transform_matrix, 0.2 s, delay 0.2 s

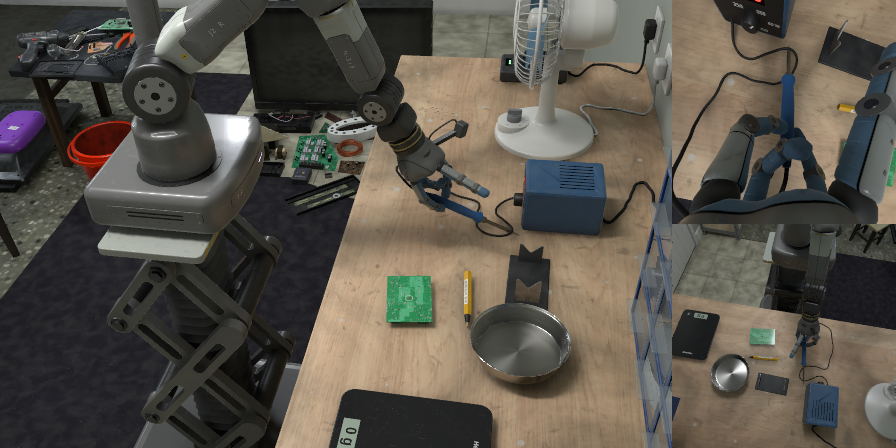R 467 104 94, 47 7 -88, -41 -87 -29, 9, tips 0 -3 117, 100 0 104, 0 19 127, 17 0 79. Camera 557 -977 902, -21 75 -62, 98 21 -7
matrix: 0.783 -0.410 0.468 0.467 -0.495 -0.866 0.069 0.104 0.377 -0.286 -0.881 0.094; gripper: 0.009; thumb: 0.000 -0.003 0.117; index: 0.100 0.000 0.104; middle: 0.000 0.019 0.127; ring: 0.017 0.000 0.079

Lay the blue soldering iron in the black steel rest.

matrix: 0.488 -0.656 0.576 0.544 -0.792 -0.610 -0.024 0.092 0.368 -0.445 -0.817 0.096; gripper: 0.000; thumb: 0.000 0.003 0.112; index: 0.101 0.000 0.104; middle: 0.000 0.006 0.122; ring: 0.017 0.000 0.080
